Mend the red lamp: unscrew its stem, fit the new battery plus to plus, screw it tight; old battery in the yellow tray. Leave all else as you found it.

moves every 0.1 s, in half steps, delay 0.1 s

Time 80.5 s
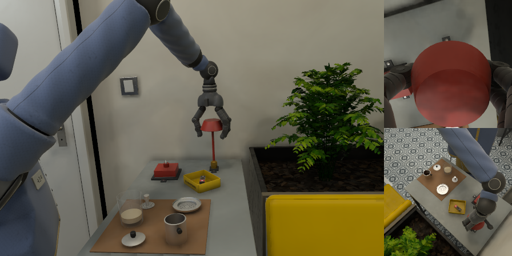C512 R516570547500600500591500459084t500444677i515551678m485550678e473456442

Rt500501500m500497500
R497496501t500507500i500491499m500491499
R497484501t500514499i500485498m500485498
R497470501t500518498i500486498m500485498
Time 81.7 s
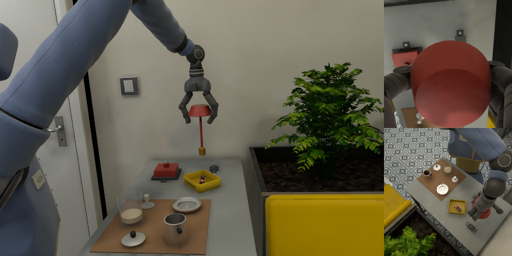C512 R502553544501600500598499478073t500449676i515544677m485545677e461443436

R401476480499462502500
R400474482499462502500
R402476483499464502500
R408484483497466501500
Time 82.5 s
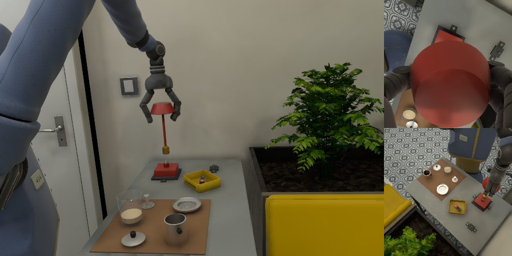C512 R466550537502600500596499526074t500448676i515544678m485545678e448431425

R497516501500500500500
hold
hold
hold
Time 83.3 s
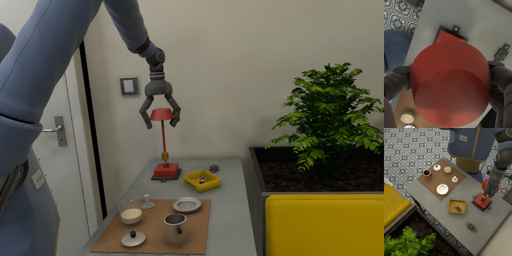C512 R465555537501600500596499527074t500448676i515544678m485545678e451432425

R497506501
R497506501
hold
hold
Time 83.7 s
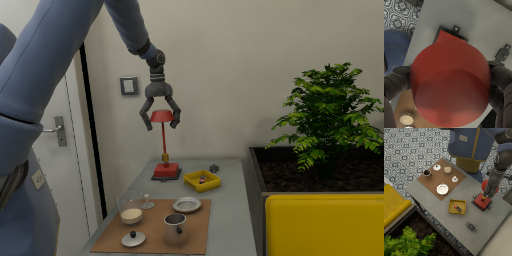C512 R465556537501600500596499527074t500448676i515544678m485545678e451433426

hold
R496504499
R496510499500506500500
R497508501501536503500
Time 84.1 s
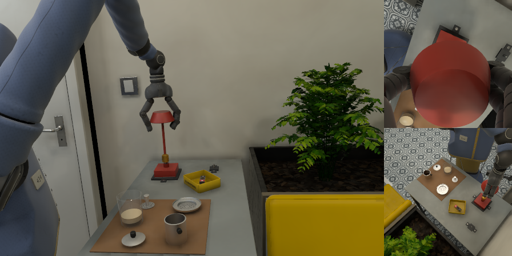C512 R465558536501600500596499526074t500448676i515544678m485545678e452433426

R497502503501568503500
R497502501501590503500
R497502503499602502500
R497500503499604504500
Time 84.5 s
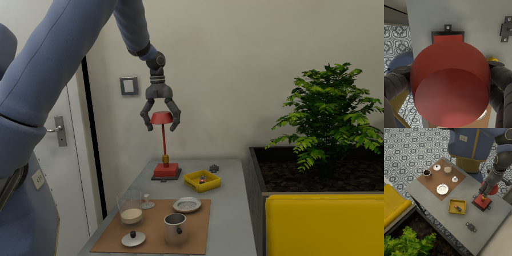C512 R465558537501600500596499473074t500448676i515544678m485545678e459437425

R497502503501602503500
R497500501501600503500
R499500502501600503500e542534501
R499502502503600503500
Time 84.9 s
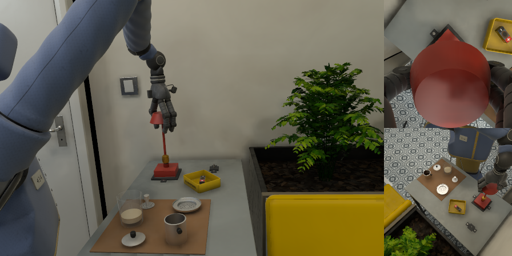C512 R466558537501600499550499414074t500448676i515544678m485545678e467444426

R499500502504600501500
R499502502502598501500
R499502502502600501500e535534502
R499500502504600501500
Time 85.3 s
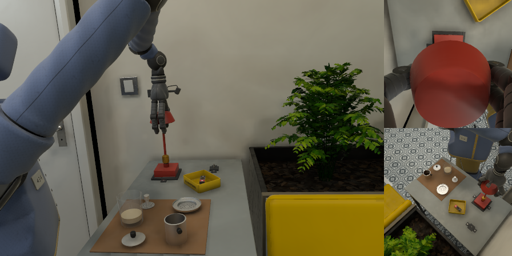C512 R466558537500600499477499403074t500448676i515544678m485545678e475450427

R498500499504600501500
R500500500502598501500e532532499
R498502499503598499500
R498500499501596498500
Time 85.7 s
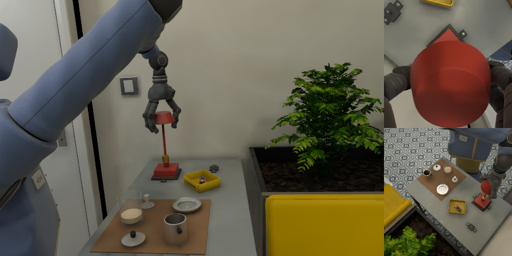C512 R466558537499600499417499445074t500448676i515544678m485545678e481457428

R498500499501596498500e523526502
R498502499501596498500
R496500499501592498500e509510499
R496500499501588498500e495492496
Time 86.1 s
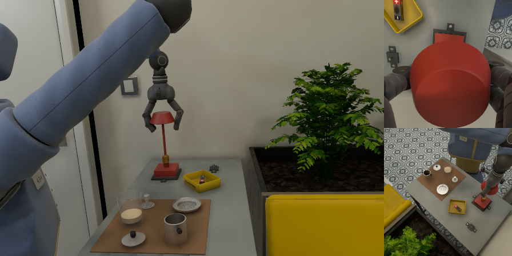C512 R467558537499600500401499515074t500448676i515544678m485545678e486463428

R494500498501586496500
R494500498501584498500e509514503
R496500499500582500500e499500502
R496500499498584499500e491488501
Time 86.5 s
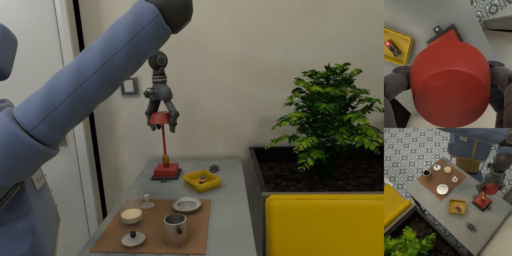C512 R466558536499600500431499572074t500448676i515544678m485545678e487463427

R494500498499584497500
R494500498501584498500e507510505
R496500499500584500500t500506500i500494500m500494500e484482498
R496500500500584500500t500499500i500499500m500499500e455450494
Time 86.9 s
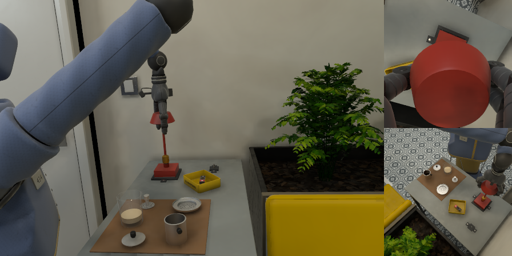C512 R466558536500600501487499599074t500448676i515544678m485545678e487463427

R493500502498564499500t500498500i500501500m500501500e456452497
R496498500498530499500t500498500i500503500m500503500
R498500499500508500500t500498500i500503500m500503500
Rt500493500i500511500m500510500
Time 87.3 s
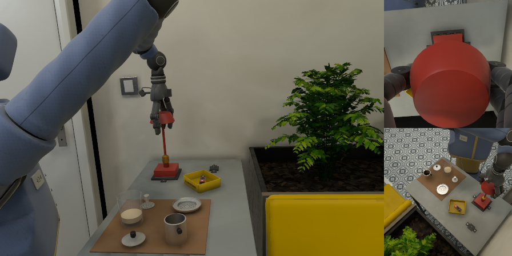C512 R466558536500600500525500597080t500445676i515547678m485548678e480455426

R497498503500480500500t500492500i500513500m500512500e491492501
R495496507500446500500t500487501i500517500m500516500
R496496505499420497500t500493501i500511500m500511500
R497496501499406497500i500506500m500506500e470474500
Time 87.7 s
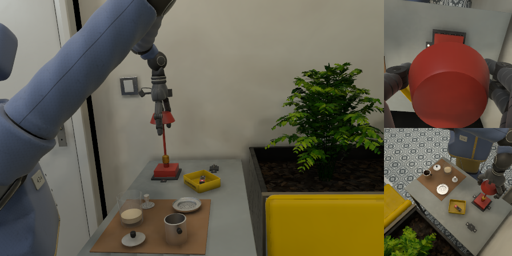C512 R466558536500600500499500600106t500434676i515563678m485562678e478453426

R497494501500402500500i500501500
R499488502500402500500e467468496
R499488502500400500500e460466498
R496486500501400498500e460468498
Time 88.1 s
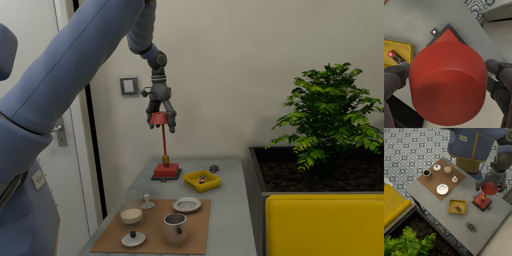C512 R466557537500600500431500573110t500433677i515566678m485565678e471447425

R496486500501400498500e462470499
R497486501501402498500e460470500
R497488501498402499500e459472502
R497486501500400500500e457472501
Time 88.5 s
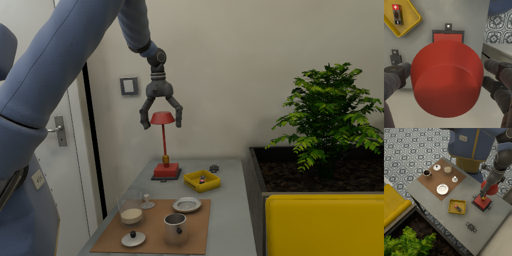C512 R466555536500600500401500514110t500433677i515566678m485565678e462439424

R497484501501398498500e453470500
R497486501501396498500e452472502
R495486502500396500500e451474505
R497486501500396500500
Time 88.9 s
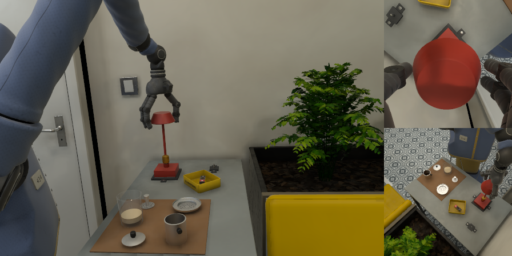C512 R466552536500600500420500441110t500433677i515566678m485565678e451432424

R497486501501398498500
R497488501501396498500
R496494500501394498500e447480510
R497498501501392498500
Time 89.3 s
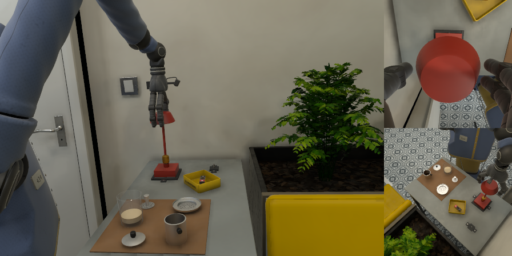C512 R466550536500600500496500400110t500433677i515566678m485565678e440427425

R497498501500392500500
R497498501500392500500e451488518
R497498501501392498500
R496498500501390498500
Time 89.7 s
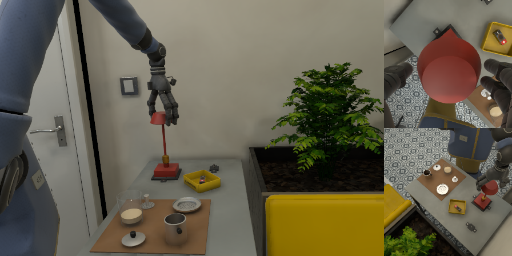C512 R466550537500600500571500430110t500433677i515566678m485565678e427423428

R497498501500392500500
R498498499500398500500e468498518
R498498499501408498500e501502503
R497498501501428498500t500508500i500493500m500493500e529506490
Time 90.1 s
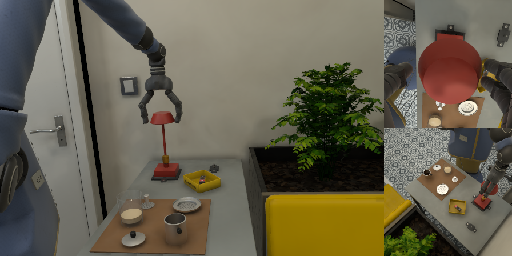C512 R466550536500600500600500502110t500433677i515566678m485565678e417421432

R500498500500464500500t500513500i500488500m500488500e533506491
R500498500500490500500i500488500m500488500
Rt500499500i500499500m500499500e511502500
Rt500502500i500496500m500496500
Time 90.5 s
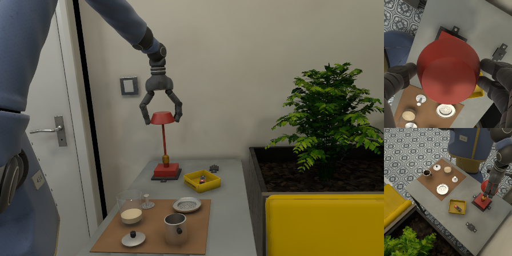C512 R466550537500600500596500527095t500440677i515558678m485559678e421422430

R496498500t500511500i500490500m500490500
Rt500518499i500485500m500485500
R497498501500514500500t500521499i500482500m500482500e520506497
R497498501500546500500t500521498i500482499m500482499
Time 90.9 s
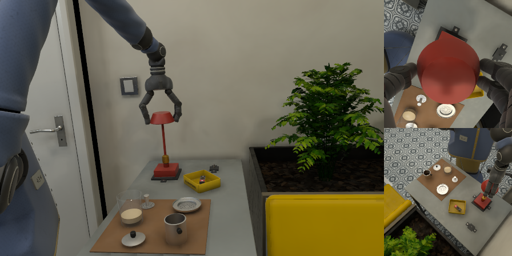C512 R466550537500600500597500525093t500442677i515557678m485557678e422422430

R498500499500578500500t500526497i500478498m500478498
R496500499499596502500t500527497i500478498m500478498
R496500500499606502500m500477498
R496500500499610502500
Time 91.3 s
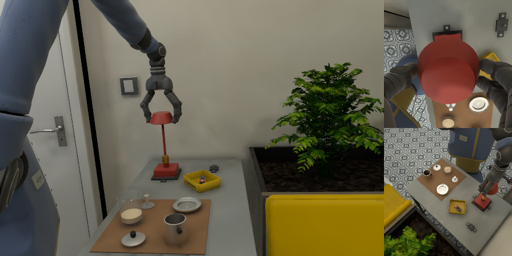C512 R466550537500600500597500475092t500442677i515556678m485557678e431424427

R496498500499610502500
R496498500500606500500
R496500500500604500500
R496500500499602502500
